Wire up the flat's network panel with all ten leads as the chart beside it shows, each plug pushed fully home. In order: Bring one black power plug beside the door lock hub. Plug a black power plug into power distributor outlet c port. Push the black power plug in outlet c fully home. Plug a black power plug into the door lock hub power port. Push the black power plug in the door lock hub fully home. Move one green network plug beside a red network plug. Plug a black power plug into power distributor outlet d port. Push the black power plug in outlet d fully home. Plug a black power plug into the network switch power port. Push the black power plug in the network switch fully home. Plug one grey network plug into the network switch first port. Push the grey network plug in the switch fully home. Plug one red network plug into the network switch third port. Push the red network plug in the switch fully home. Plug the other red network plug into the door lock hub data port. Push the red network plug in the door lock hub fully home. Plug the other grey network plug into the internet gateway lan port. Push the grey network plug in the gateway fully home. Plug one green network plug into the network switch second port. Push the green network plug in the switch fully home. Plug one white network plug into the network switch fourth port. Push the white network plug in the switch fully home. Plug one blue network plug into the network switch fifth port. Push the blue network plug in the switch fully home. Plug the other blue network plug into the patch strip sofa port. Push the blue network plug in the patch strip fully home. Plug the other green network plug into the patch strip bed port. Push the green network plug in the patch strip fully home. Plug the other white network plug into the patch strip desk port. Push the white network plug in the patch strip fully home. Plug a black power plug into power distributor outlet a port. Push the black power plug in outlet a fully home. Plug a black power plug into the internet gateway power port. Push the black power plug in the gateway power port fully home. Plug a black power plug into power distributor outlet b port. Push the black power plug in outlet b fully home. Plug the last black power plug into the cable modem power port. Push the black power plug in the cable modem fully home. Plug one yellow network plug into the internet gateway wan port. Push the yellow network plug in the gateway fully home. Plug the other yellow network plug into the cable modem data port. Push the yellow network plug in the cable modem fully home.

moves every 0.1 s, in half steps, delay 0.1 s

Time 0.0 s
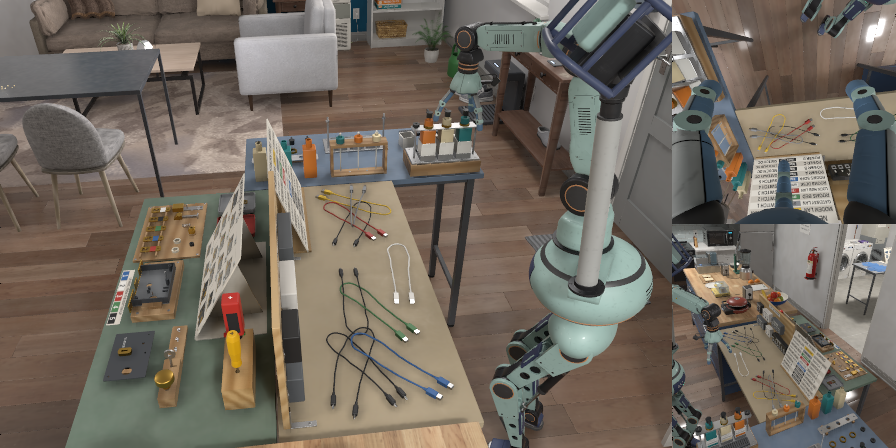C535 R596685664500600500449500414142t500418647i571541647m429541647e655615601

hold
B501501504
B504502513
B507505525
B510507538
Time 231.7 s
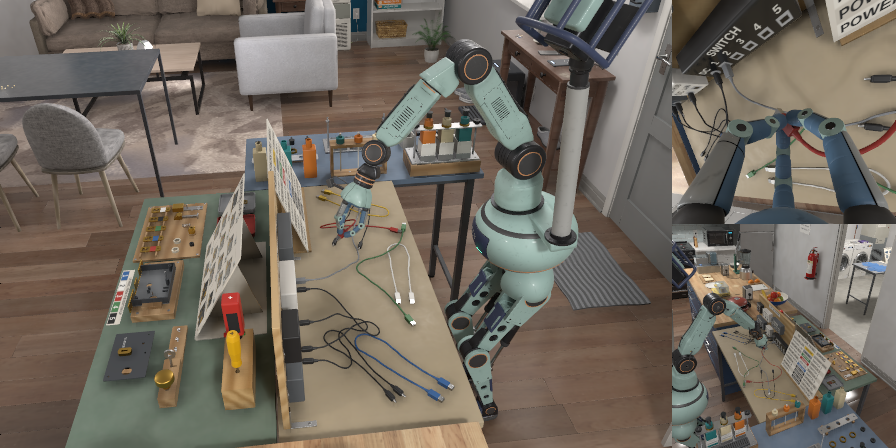C535 R498742590454585473568553550006t500495645i510505647m485507646e586629625

R461528455502532537500
R454532458493538531500
R452536463480544523500
R452538472477540516500t500502499
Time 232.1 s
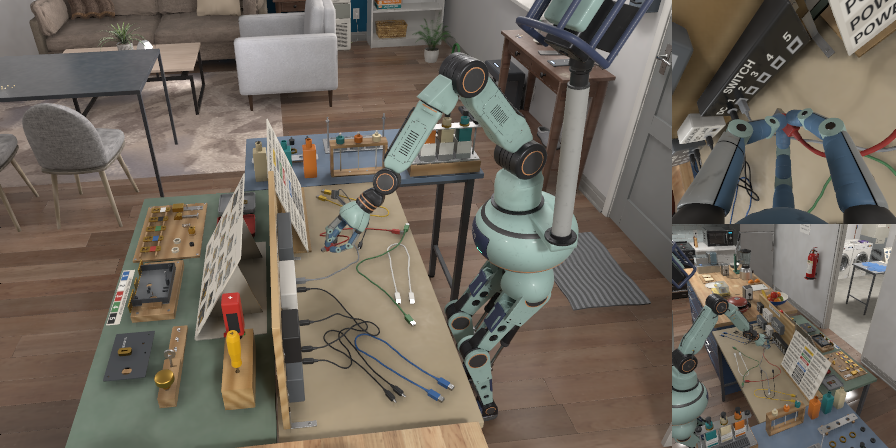C535 R488748581430570487566570527006t500495645i510505647m485507646e578638614

R453536480480530513500i481497489
R460528487488516508500
R469522493495506505500
R476516496
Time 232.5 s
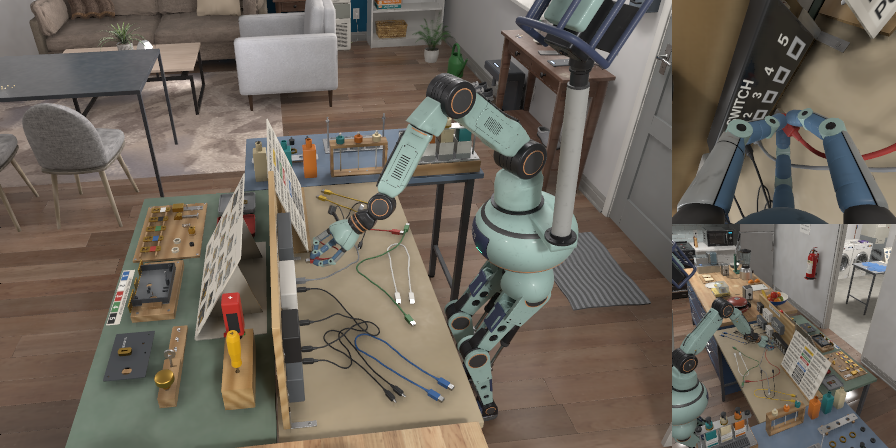C535 R479755578423564492563577506006t500495645i510506646m485507646e573645609

R484512497
R492506501
hold
R500500500
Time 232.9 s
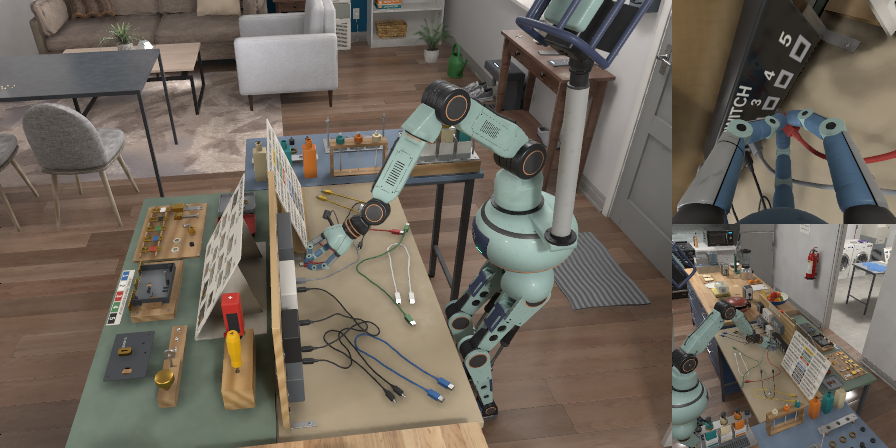C535 R475757577422563492562578505006t500495645i510506646m485507646e570649608

hold
hold
R494498499500504502500m518495491
R490496498499506504500
R488498498499504504500
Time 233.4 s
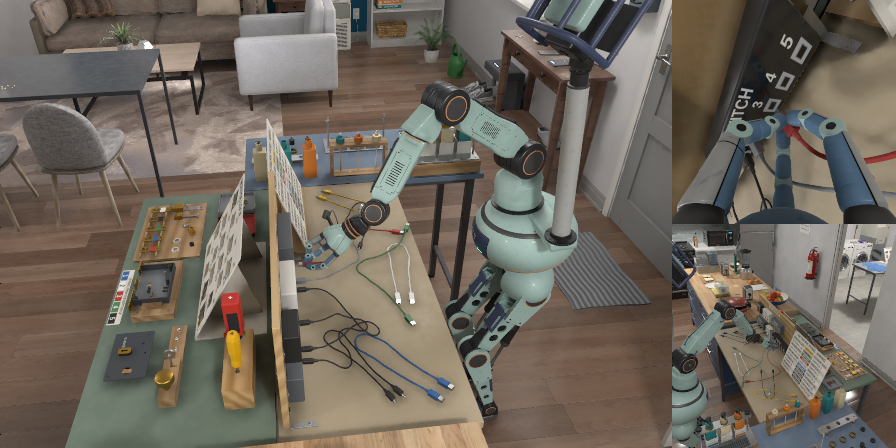C535 R474757577422562494562579504006t500495645i510506646m485507646e570649608

R488500498
R490500498
R492498501
R494500501
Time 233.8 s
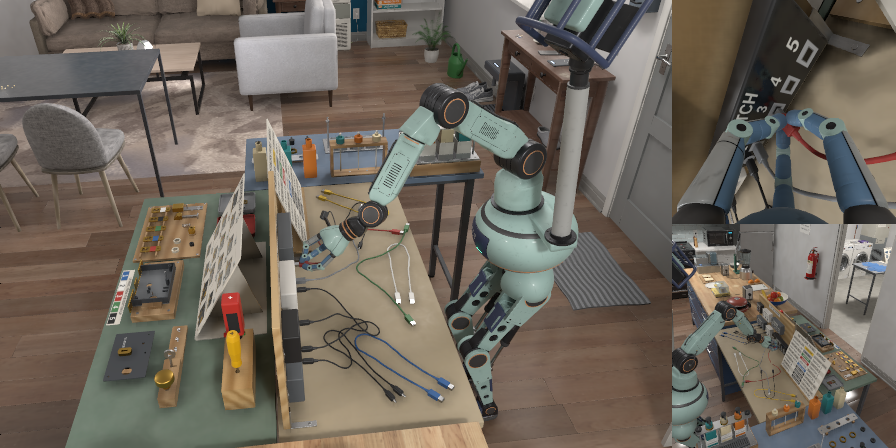C535 R472757577421561494561579503006t500495645i510506646m485508646e569651607

R494500499
hold
Rt500501499
hold
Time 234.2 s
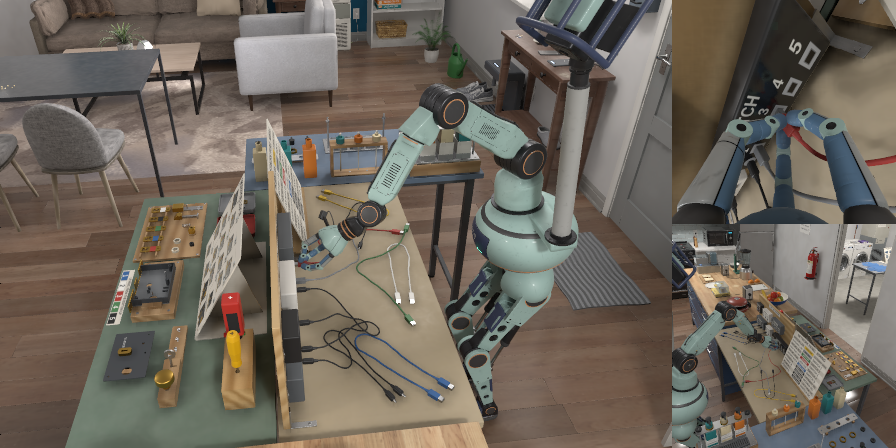C535 R471756577421561494561579503006t500495645i510506646m485508646e569651607

hold
R494500499t500503499i478495487m522493488
R492502499i477494486m522493487
R490502498i477495487m521493488
R488502498
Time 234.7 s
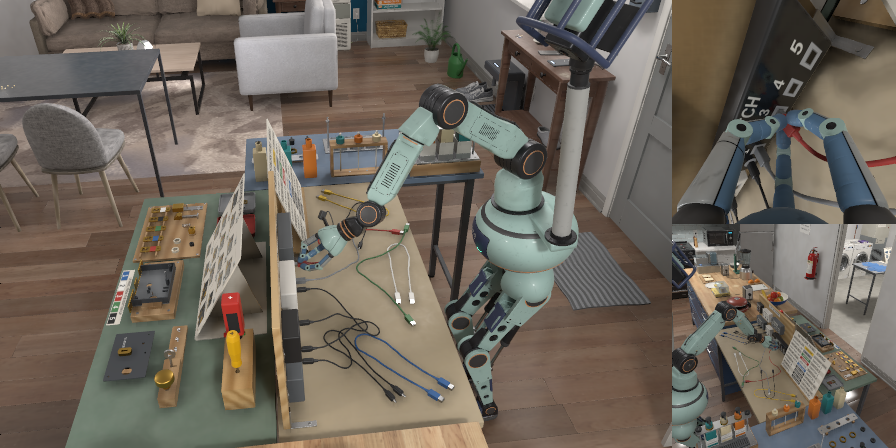C535 R470756577421561494561579503006t500496645i510506646m485508646e568651607

R488504498
R490502498
R490502498
R488504498
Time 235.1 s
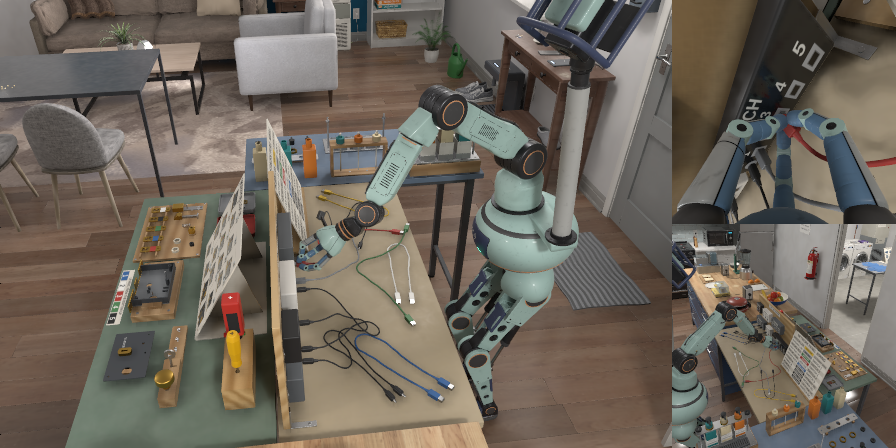C535 R469756577421561494561579503006t500496644i510506646m485508646e568652607

hold
R490502498i483494491m516494492
R496500499t500501500i494498497m506498498
R502500500t500499500i501500500m499500500
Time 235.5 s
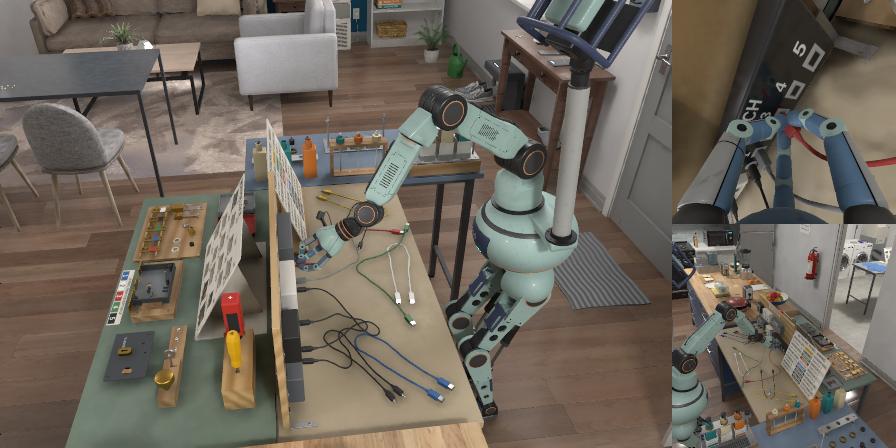C535 R469756577421561494561579503007t500496644i511506647m485509646e568652607

R502500500t500497500i502502500m498501500
R506500499t500495500i503502500m497502500
R528496501
R548492502m499501500
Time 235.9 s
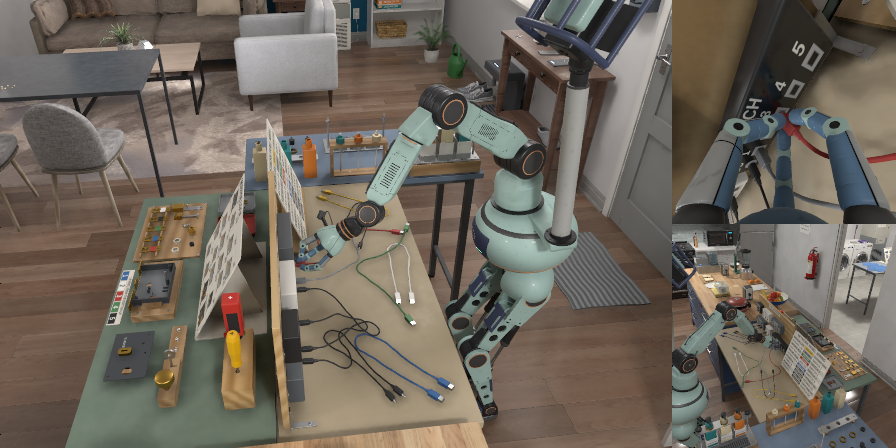C535 R471756577421561494561579503013t500493645i514508647m482510646e568651607

R538494502m502499500
R514500500t500494501m504497500
Rt500493501m504498500
Rt500494501
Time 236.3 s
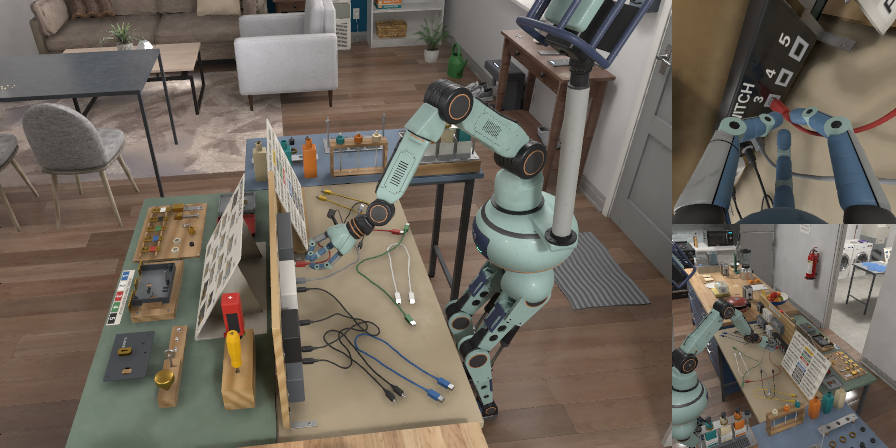C535 R477755577421561494561579503015t500488645i514509647m484509646e571648607

Rt500497501
hold
Rt500499501
hold
Rt500505500i495497499m503498500
R496500501i495497500
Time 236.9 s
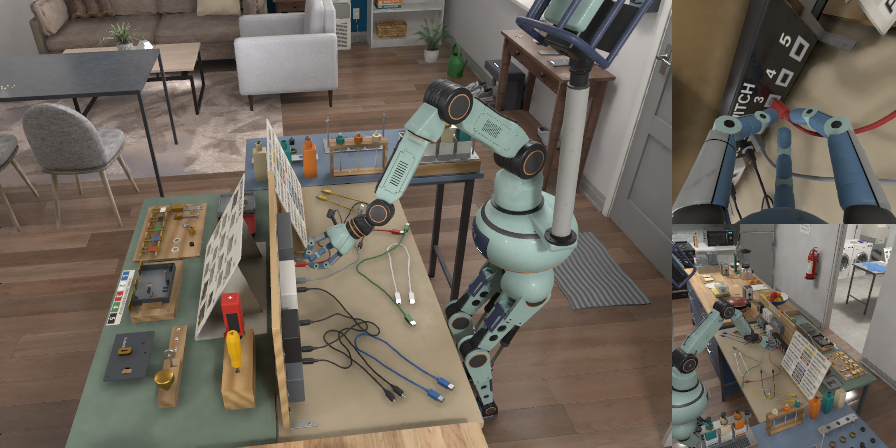C535 R477755577421561494561579503017t500483647i514509647m486508646e571648607

R494502501t500505500m504498500
R494504501t500505500i496497500m504498500
R496504499t500505500i495497500m504498500
R496504499t500505500i495497500m504498500
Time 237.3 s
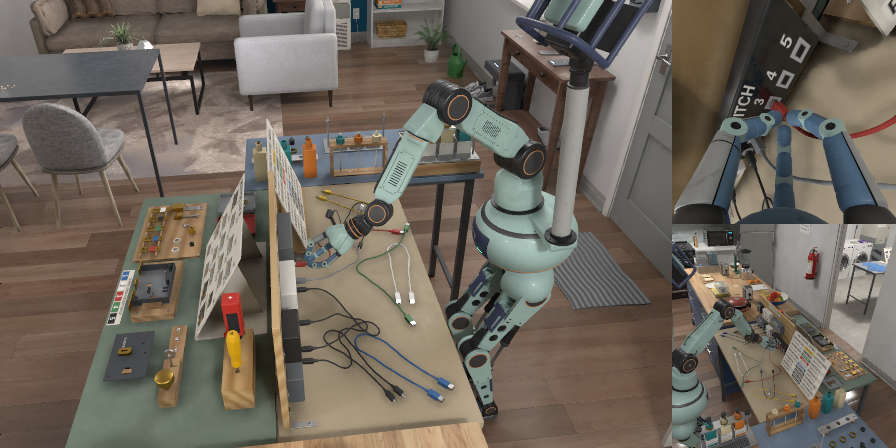C535 R476756577421561494561579503005t500491647i509505647m490506646e571649607

R496506499t500505500i495497500m504497500
R494502499t500505500i495497499m504497500
R490498498t500507499i493496499m500499500
R486496498t500507496i491495495m508495496
